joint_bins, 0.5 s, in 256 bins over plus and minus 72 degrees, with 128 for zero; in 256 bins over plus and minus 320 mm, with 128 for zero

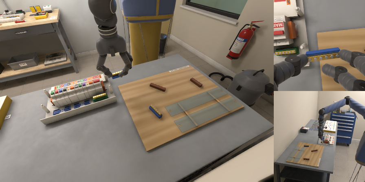R joints 110 36 -121 105 -71 16 56, 730 -216 1002, -11 0 -99, -18 98 2, 41, tips 0 -33 176, 15 46 178, -15 16 173. Torso joints 765. Base. Camera 1186 -134 1337, -70 1 -71, 5 100 -3

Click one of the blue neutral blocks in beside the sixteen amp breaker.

129 133 117 104 122 141 97 44 128 128 128 128 128 128 128 128 128 128 128 128 128
